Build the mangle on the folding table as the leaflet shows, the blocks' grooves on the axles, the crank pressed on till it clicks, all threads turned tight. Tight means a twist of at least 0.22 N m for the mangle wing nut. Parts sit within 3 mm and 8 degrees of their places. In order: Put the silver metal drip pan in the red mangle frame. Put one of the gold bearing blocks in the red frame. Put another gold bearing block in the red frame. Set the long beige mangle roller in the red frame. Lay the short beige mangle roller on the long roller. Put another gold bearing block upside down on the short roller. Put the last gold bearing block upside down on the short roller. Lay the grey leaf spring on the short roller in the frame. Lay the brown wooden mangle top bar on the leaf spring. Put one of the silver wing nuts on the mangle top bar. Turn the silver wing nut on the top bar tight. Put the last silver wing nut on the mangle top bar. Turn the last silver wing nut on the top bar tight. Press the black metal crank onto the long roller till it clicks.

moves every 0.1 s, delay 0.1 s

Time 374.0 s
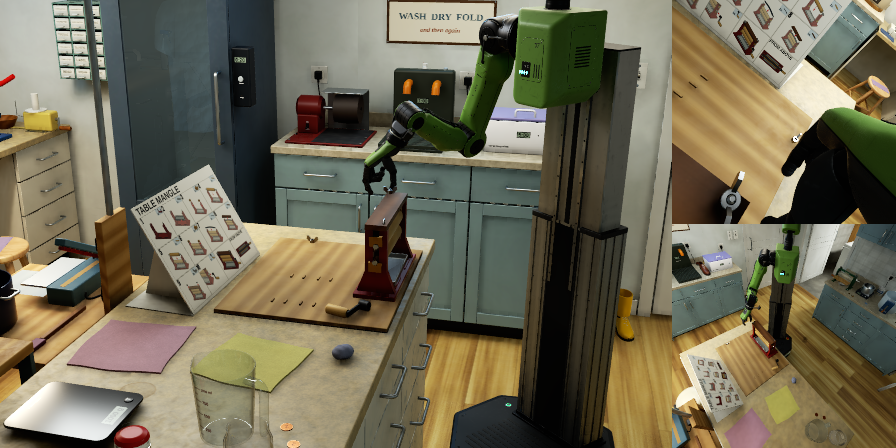C520 R527673799516599496404517525022t515522625i515575626m506543574r490540566e593646844

R486513515501518497500t500509498i501488498m500500499r500500499
R487513516501518498500t500501500i500497500m500501500r500500501
R487512517501518499500t500507498i501491498r500500499
R487510517501519499500t502520494i503479493m500500498r500500498
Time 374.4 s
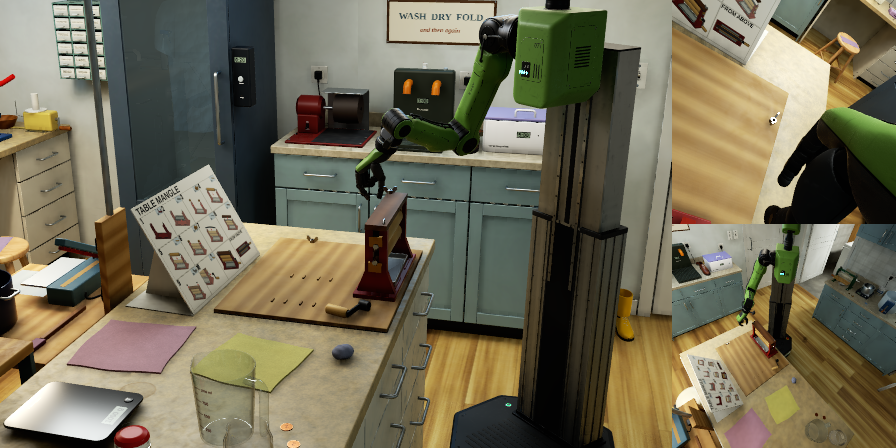C520 R521679806518598493415520549012t515528624i516566625m506544574r490540566e589645844

R486509517501519500500t500503499i500496499m500500501r500500499
R486509517501518500500t499494502i498508502r500500501
R487508517501518501500
R488507518501518501500i499508502
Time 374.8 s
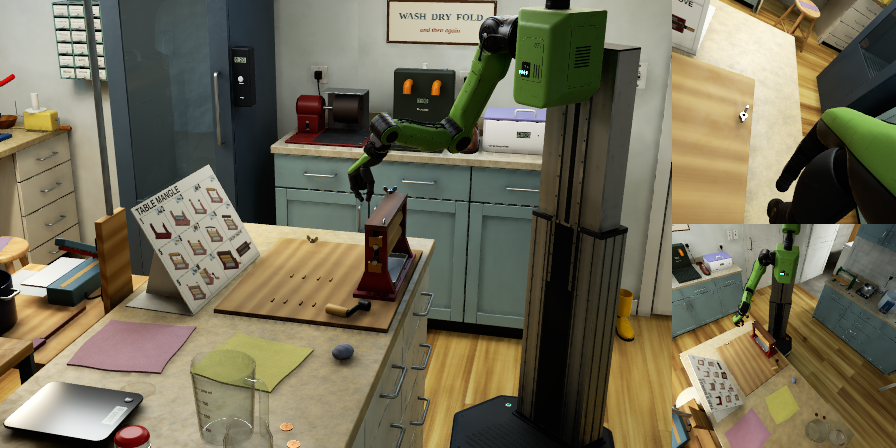C520 R515683812516598489431519570009t515530624i515564625m506544575r490540566e584643845

R487506519502519502500
R487506518502519502500
R488505518502518502500
R488504519502518503500
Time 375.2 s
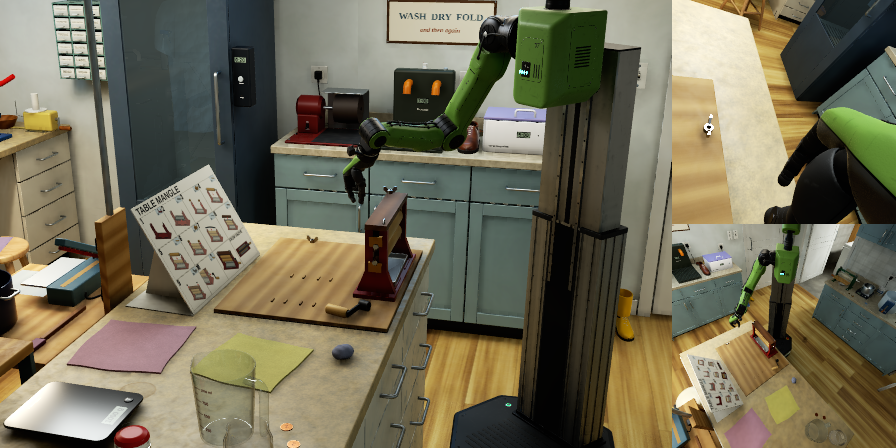C520 R510686820510599487453516587012t515528624i515566625m506544575r490540566e579642845

R489504520502518503500
R490504520502518503500
R490502520502518504500
R490502520503518504500
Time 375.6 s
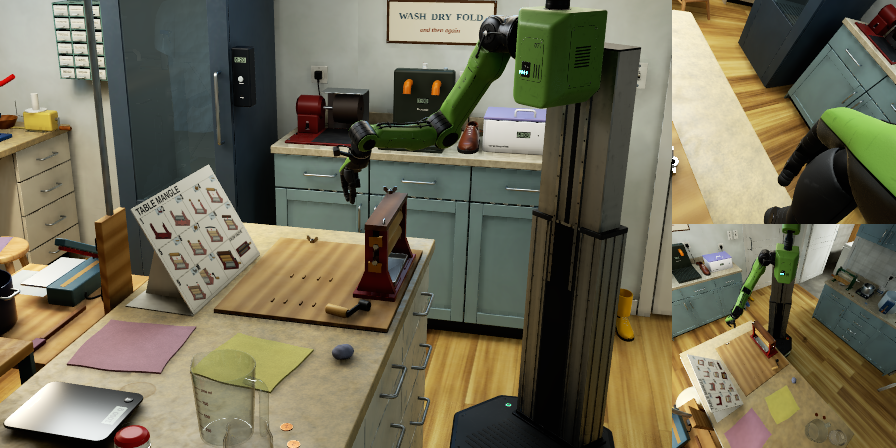C520 R505688828502599489477511597012t515528624i515566625m506544575r490540566e575640845

R491501521503518504500
R492501521503518504500
R494501521504518504500
R494500522504518504500
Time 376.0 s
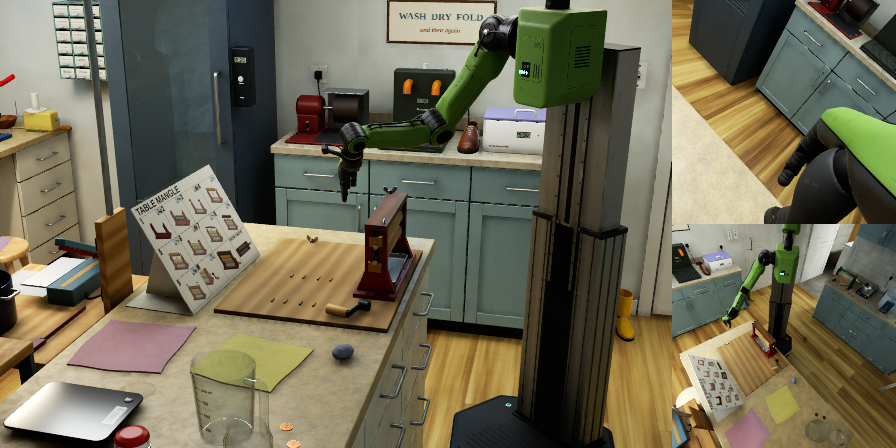C520 R501688837494600494503506600012t515528624i515566625m506544575r490540566e571637845

R495500522504517504500
R496499522504517505500
R497499521505517505500
R497498522505518505500
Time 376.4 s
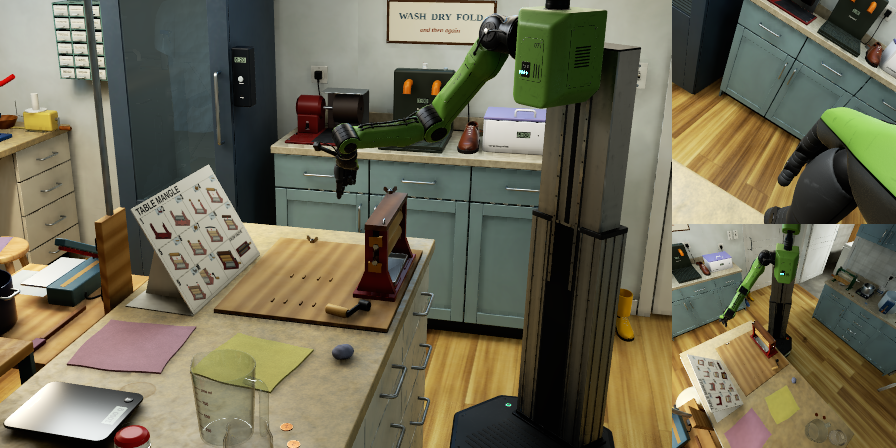C520 R499688846487599502528501596012t515528624i515566625m506544575r490540566e568635846

R498498522505518505500
R499498521505517505500
R500497521505516504500
R500496521506516505500
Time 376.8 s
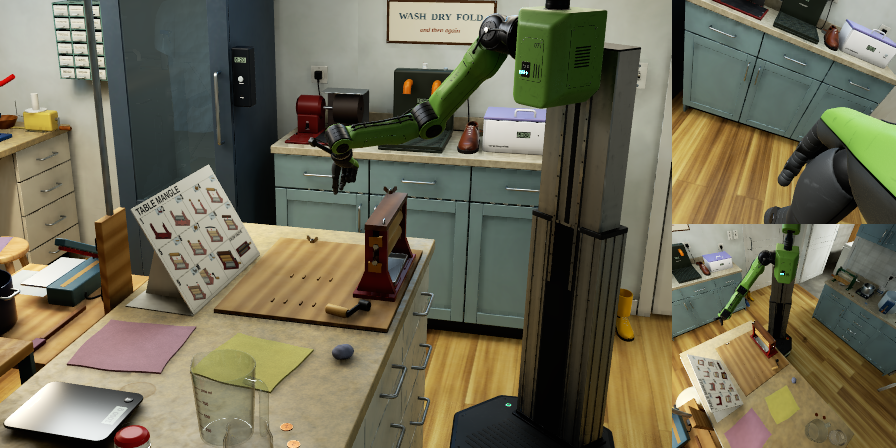C520 R498688856482597514551497586012t515528624i515566625m506544575r490540566e564632846

R500496519505515505500
R501497515505513504500
R501497511504510503500
R501497508503507502500
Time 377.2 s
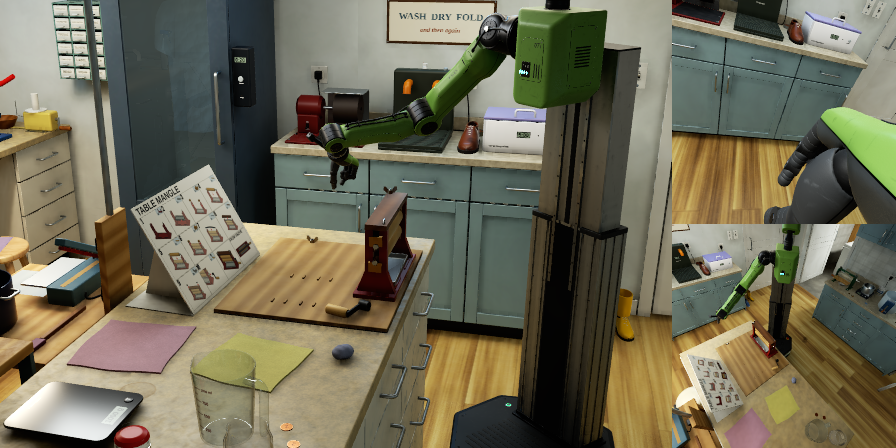C520 R498686863480595524567496574012t515528624i515566625m506544575r490540566e561630846

R501498505502504501500
hold
hold
hold
B500500504
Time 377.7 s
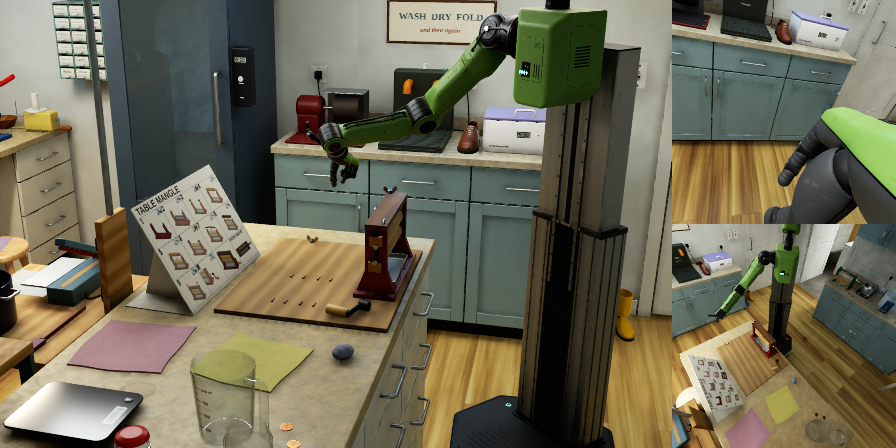C520 R498686864480594526570495572012t515528624i515566625m506544575r490540566e561630846

B500500517
B500500535
R500500497500500500500 B500500552
B500500562
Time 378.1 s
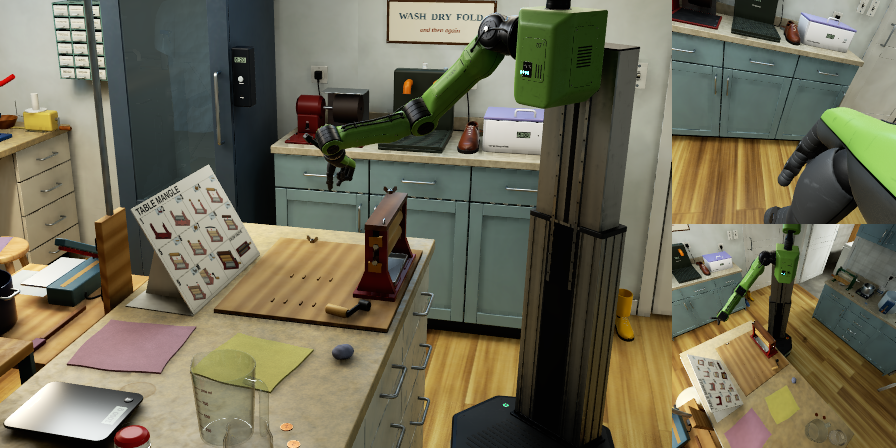C520 R493686851478595524563495578012t515528624i515566625m506544575r490540566e556630838

B500500565
R500499499 B500500561
B500500552
R500500501 B500500537
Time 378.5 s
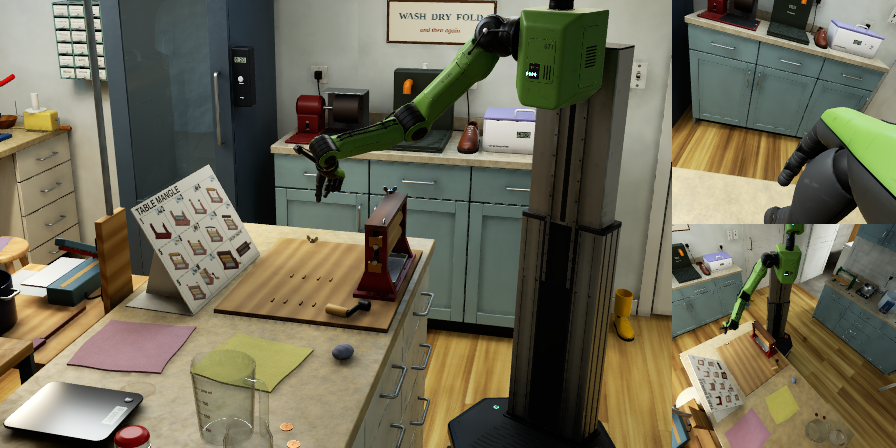C520 R485686821474595519548495588012t515528624i515566625m506544575r490540566e550630821

R500500502 B500500518
hold
hold
hold
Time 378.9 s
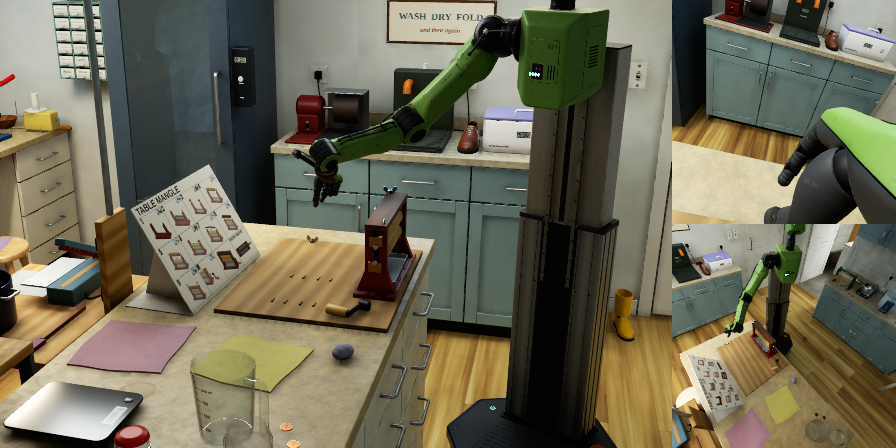C520 R484686816473594519545495589012t515528624i515566625m506544575r490540566e549630818

R500500500
hold
hold
R500501500
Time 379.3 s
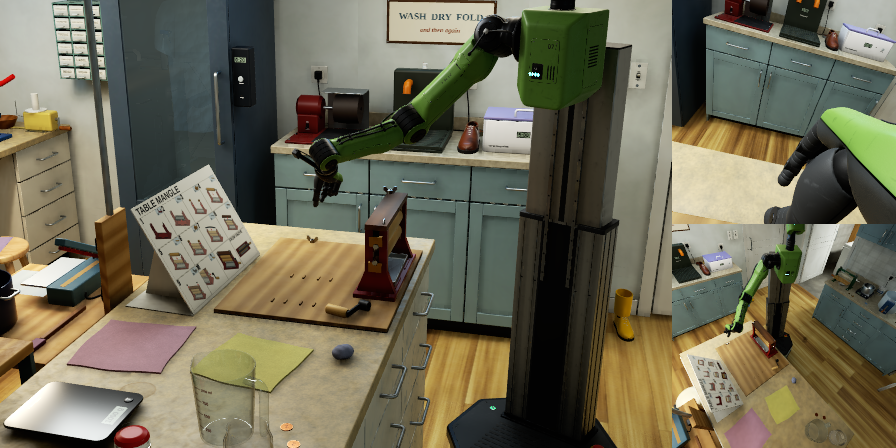C520 R484686817473594519545495589012t515528624i515566625m506544575r490540566e549630818

R500506500e500507500
R500515500e500516500
R500523499e500522500
R500527499e500524499
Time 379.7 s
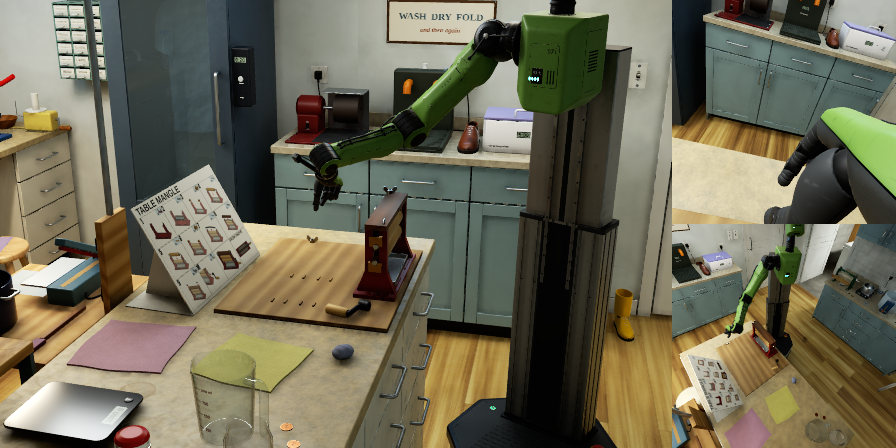C520 R484692817473594519545495589012t515528624i515566625m506544575r490540566e549635818

R500527499e501524499
R500526500e500523499
R500524500e500523500
R500519499e500522501
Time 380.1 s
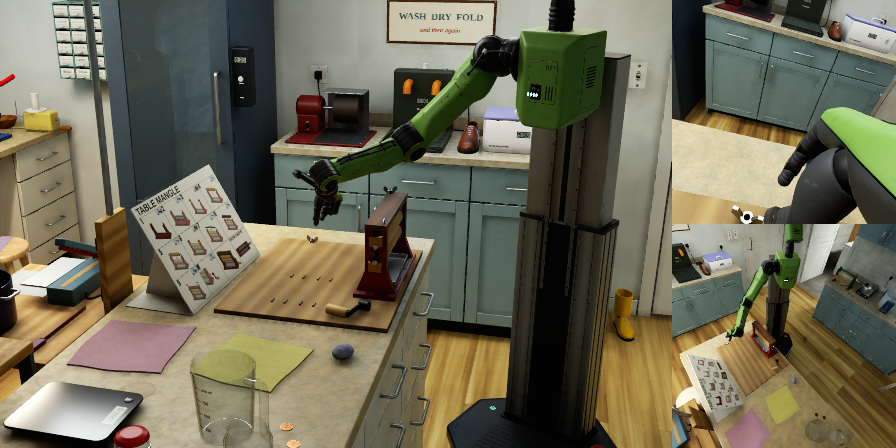C520 R484703817473595518545496589012t515528624i515566625m506544575r490540566e549646818

R500511499e499516502
R500503500
hold
hold
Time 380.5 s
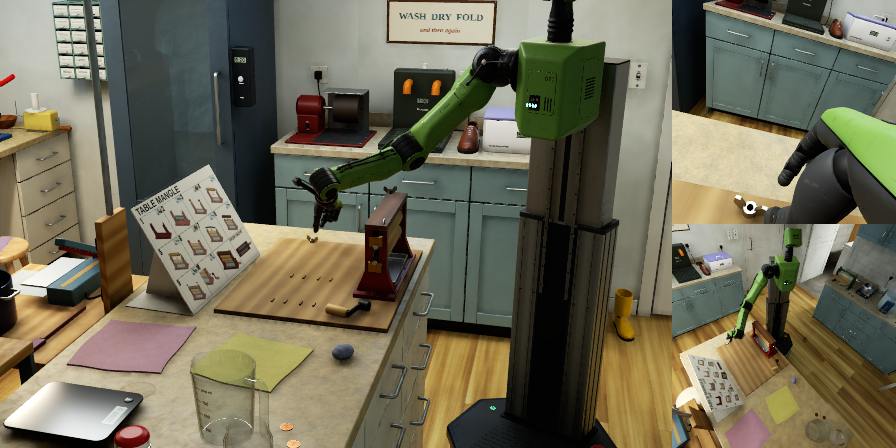C520 R484705817473594519545495589012t515528624i515566625m506544575r490540566e549650818

hold
hold
R499506501499500499500
R498511502499500498500
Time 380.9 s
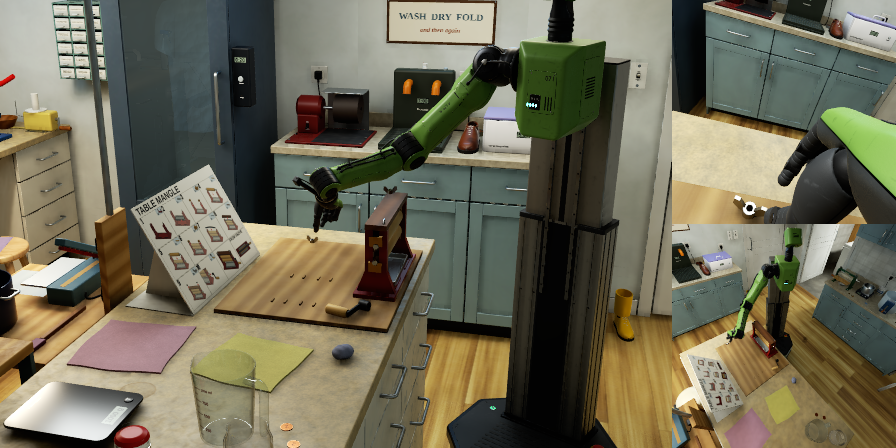C520 R484706817474595519545495589012t515528624i515566625m506544575r490540566e549650818

R497513502498500498500
R497513501498500498500
R497513501498500498500
R497512501498500498500
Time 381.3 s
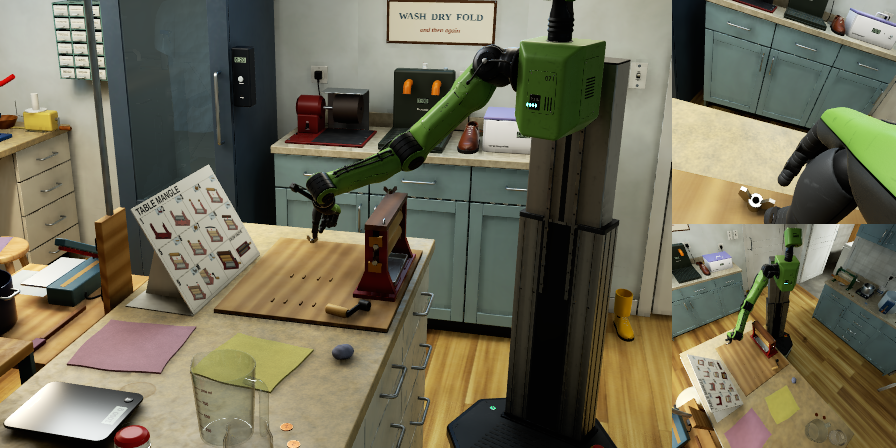C520 R482712818477596516545496589012t515528624i515566625m506544575r490540566e547649815

R498510502
R498508501499500499500
R499505501
hold
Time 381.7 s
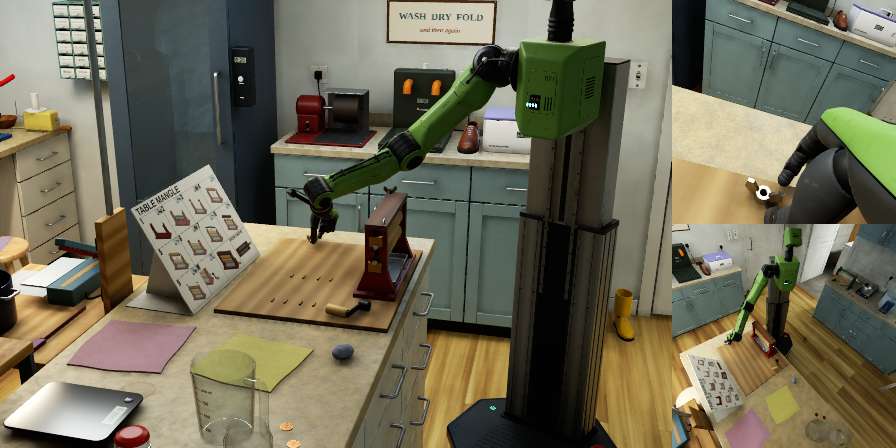C520 R482716818478597514545497589012t515528624i515566625m506544575r490540566e546648812

R500500500500500500500
hold
Rt501505500i500496500
Rt500506500
Rt500506500i500495500
Rt500505500i500495500
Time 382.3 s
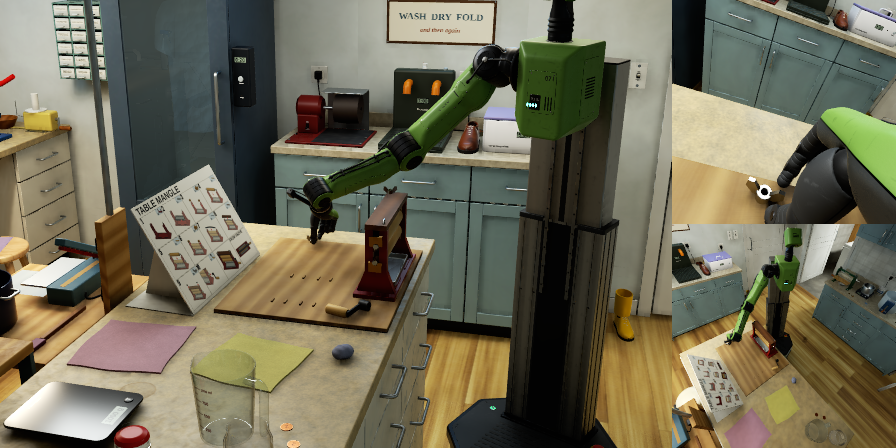C520 R482716818479597514545497589006t515532625i515563625m506544575r490540566e546648812

Rt500505500i500495500
Rt500505500i500495500
Rt500505500i501495500
Rt500505500i501495500
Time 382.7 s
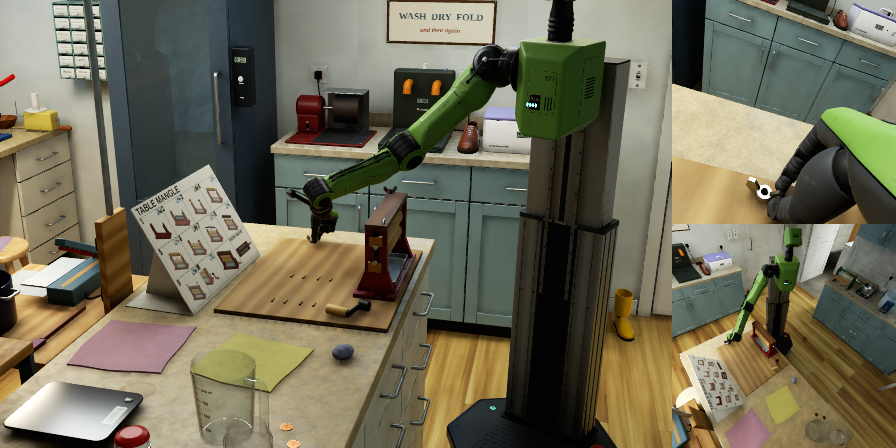C520 R482716818479597514545497589000t515538625i516557626m506544575r490540566e546648812

Rt500505500i501495500
Rt500503499i500497499
Rt501510496i501491496m500500498r500500498
Rt502516493i503485493m500500497r500500497
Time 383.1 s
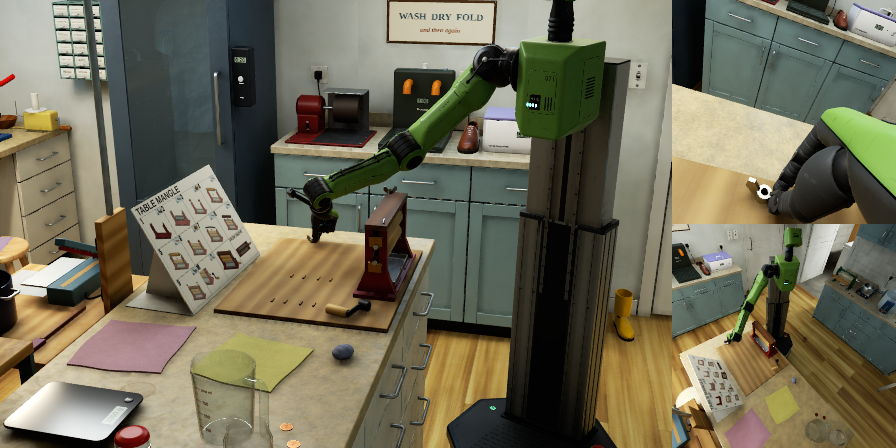C520 R482715818478597514545497589000t515540625i516555626m506544575r490540566e546648812

Rt502518493i503483493
Ri503483493m500500497r500500497
Rt502516494m500500497r500500497
Rm500500497
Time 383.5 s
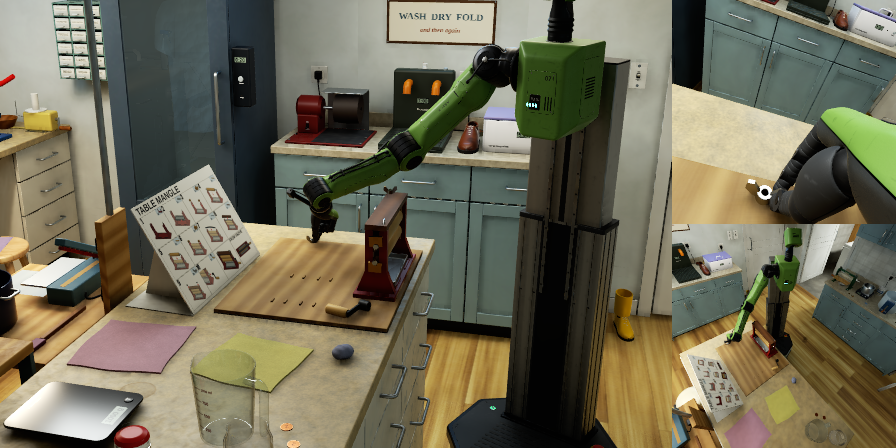C520 R482716818479597514545497589000t515542624i517554625m506544571r490540562e546648812

Rm500500497r500500497
hold
Rm500500497r500501497
hold
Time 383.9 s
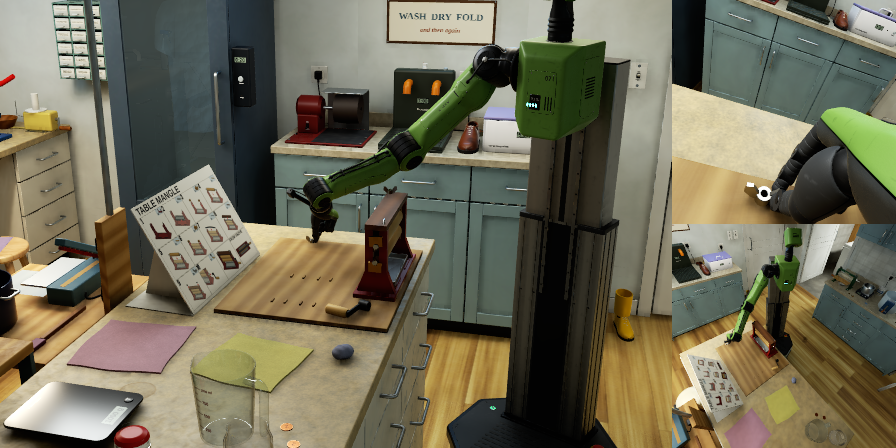C520 R482716818479597514545497589000t515542624i518554626m506544567r490541558e546648812

Rt503515494m500500497r500501498
hold
Rm500501497r500501499
hold
hold
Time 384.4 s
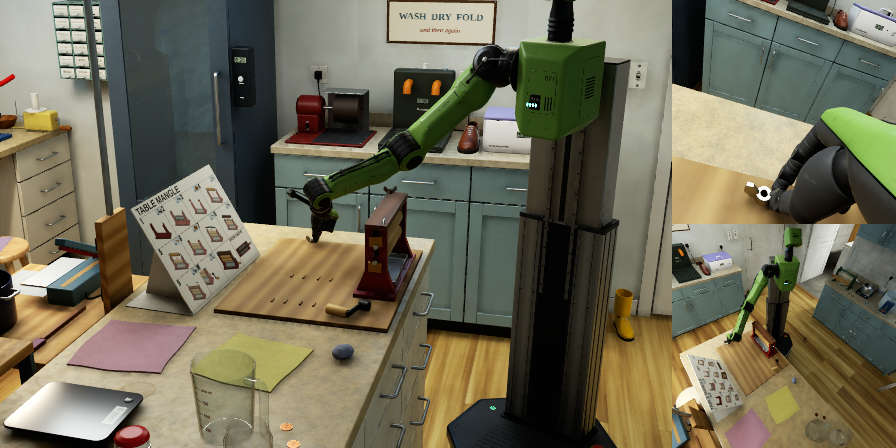C520 R482716818479597514545497589000t515542624i518554626m506545563r490542556e546648812

R500493499501501500500
R500487499
R500486500502500500500
R501489500t504516494r500501499
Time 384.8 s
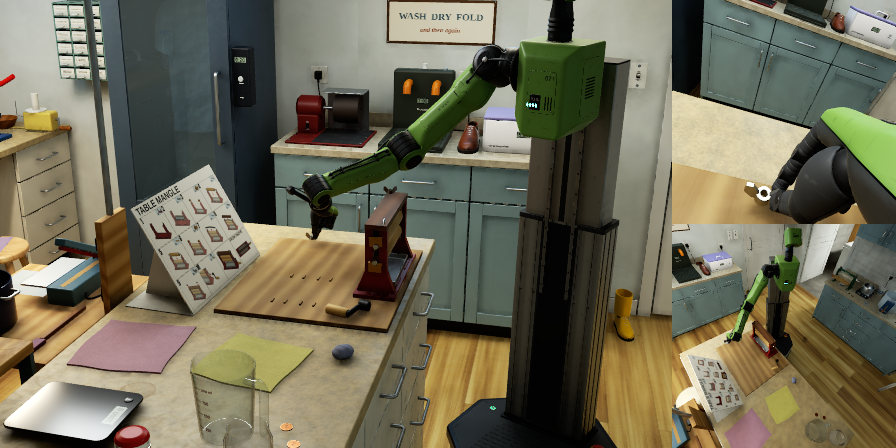C520 R481712818479596516546495589000t515542624i518554626m506545563r490542556e546648813

R500494500
R500497500
R500499500
hold
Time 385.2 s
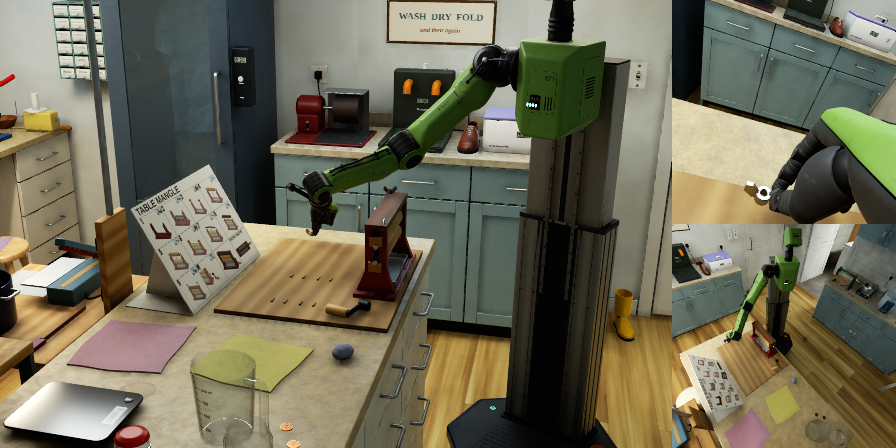C520 R481710818479596517546495589000t516542624i518554626m506545563r490543555e546648814

hold
R500495500e499495499
R500488500e499487499
R500479500e499480499
R501474500e500477501
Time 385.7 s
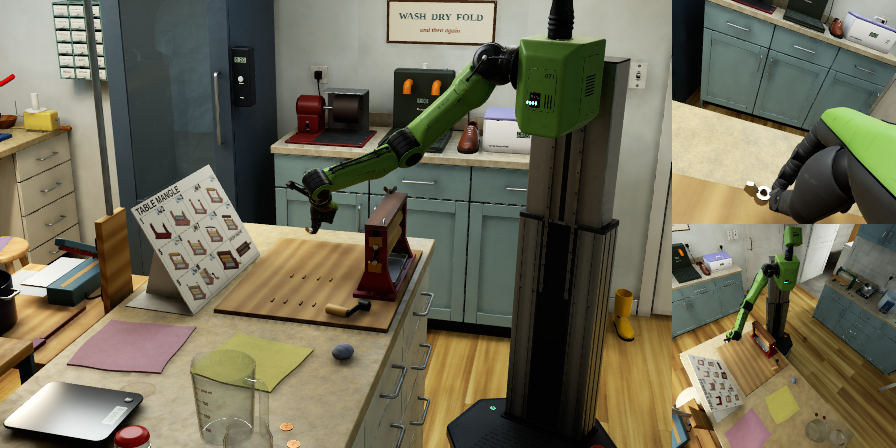C520 R481707818479596517546495589000t516542624i518554626m506545563r490543555e546643814

R501471500e500476501
R501472500e500477501
R501475501e499477500
R501480501t505516494e500477499
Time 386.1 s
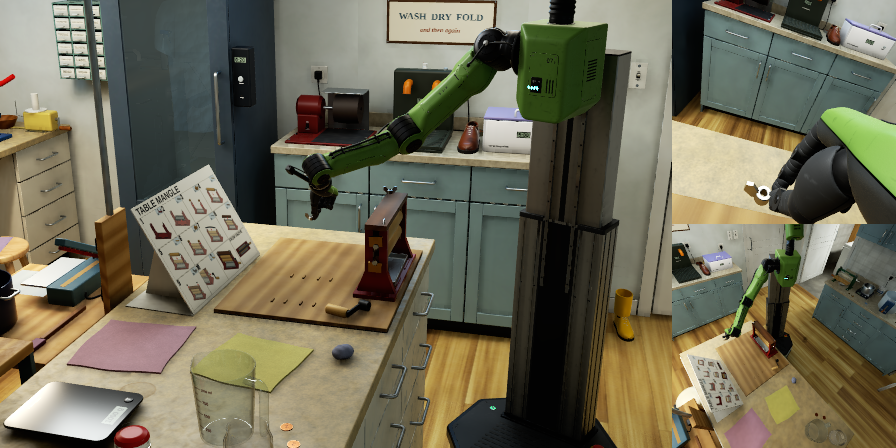C520 R481695818479596517546494589000t516542624i518554626m506545563r490543555e546633815

R501486500e500480497
Re500490498
hold
hold
